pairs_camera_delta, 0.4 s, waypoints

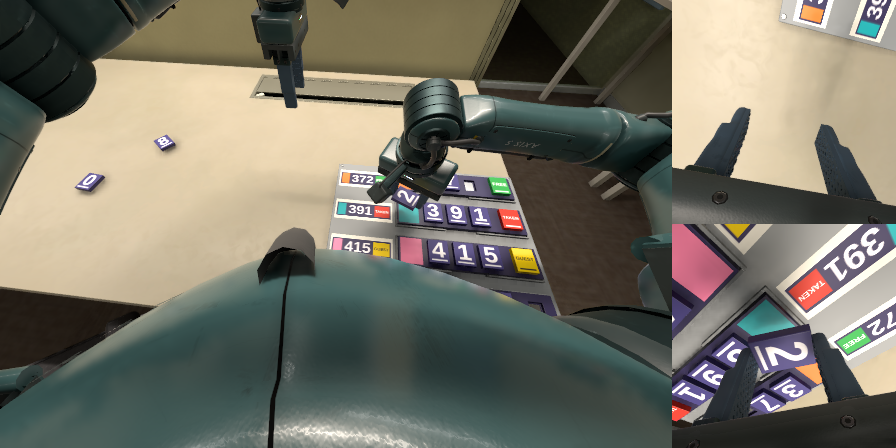R 141 -57 474, 14 33 93, -82 -49 30, 48. L -76 -247 442, 0 53 85, -12 84 -53, 58. Base. Head -8 58. Camera 448, 0 -53 -85

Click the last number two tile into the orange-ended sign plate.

R: position x=+72 y=-28 z=+17 rotation rx=-0.1 ry=+13.8 rz=+22.0 grip=-10 | L: position x=+0 y=+0 z=+0 | base forward=+0 left=+0 turn_left=+0.0
